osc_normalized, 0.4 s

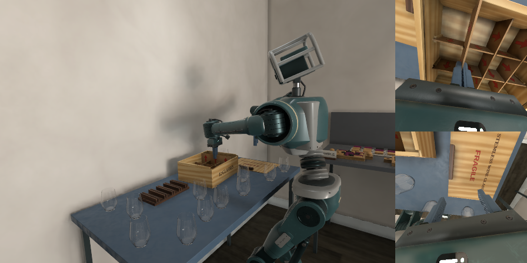R 339 -235 979, 1 1 -100, 34 -94 0, 76. L 525 -37 904, 0 0 -100, -7 100 0, 2. Base. Camera -281 1076 1281, 64 -75 -15, -77 -64 -4

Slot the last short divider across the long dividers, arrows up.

[0.000, 0.000, 0.000, 0.000, 0.000, 0.000, -0.38, 0.000, 0.002, -0.219, 0.000, 0.000, 0.000, 1.00, 0.000, 0.000, 0.000]
